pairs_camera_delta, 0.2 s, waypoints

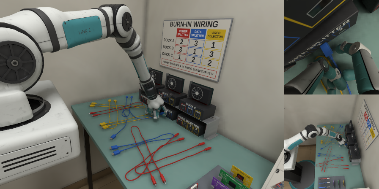R 114 121 1032, 35 73 59, -74 60 -31, 38, tips 0 28 100, 23 -5 147, 16 22 108, -16 22 108, -24 -5 146. Base. Camera 1305, 6 -93 -36

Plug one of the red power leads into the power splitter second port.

position x=-9 y=-13 z=-13 rotation rx=+0.0 ry=+0.2 rz=-0.4 grip=+1 thumb thumb_x=+0 thumb_y=+0 thumb_z=+0 index index_x=+0 index_y=-2 index_z=+0 middle middle_x=+0 middle_y=+0 middle_z=+0 ring ring_x=+0 ring_y=+0 ring_z=+0 little little_x=+1 little_y=-2 little_z=+0 | base forward=+0 left=+0 turn_left=+0.0
